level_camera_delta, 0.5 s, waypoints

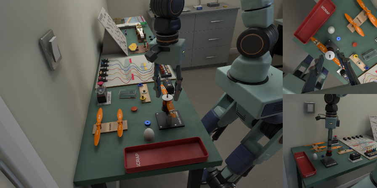R 62 362 522, 1 100 0, -91 1 41, 52. Camera 494, -4 57 82, 100 8 0

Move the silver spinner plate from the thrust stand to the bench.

R500500500500500500448
